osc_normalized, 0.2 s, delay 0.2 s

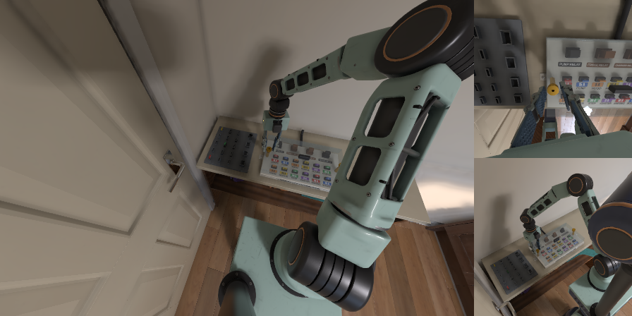R 462 134 96, -14 -4 -99, 31 -95 0, 35. Base. Camera -13 155 702, 52 15 -84, 28 -96 0

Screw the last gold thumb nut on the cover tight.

[-0.003, -0.001, 0.000, 0.035, -0.118, 0.000, 0.49, 0.000, 0.000, 0.000]
